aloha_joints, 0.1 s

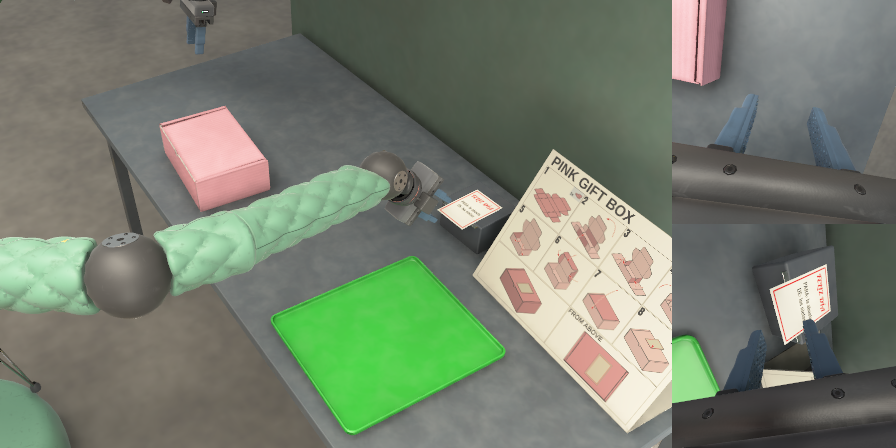R joints 107 42 -119 66 -84 35 -73, 1117 -426 122, 70 11 -71, 70 11 71, 38. L joints 106 43 -98 82 107 -103 41, 861 301 203, -18 0 -98, -2 100 0, 50. Torso joints 503. Base. Camera 438 -1348 1077, 33 67 -66, 90 -45 -1
[1.854, 0.751, -1.703, 1.434, 1.876, -1.791, 0.717, 0.46, 1.862, 0.728, -2.069, 1.146, -1.462, 0.618, -1.274, 0.34, 0.503, 0.000, 0.000, 0.000]

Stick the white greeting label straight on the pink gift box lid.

[1.854, 0.750, -1.703, 1.433, 1.876, -1.791, 0.716, 0.46, 1.844, 0.714, -2.059, 1.116, -1.449, 0.616, -1.294, 0.34, 0.503, 0.000, 0.000, 0.000]
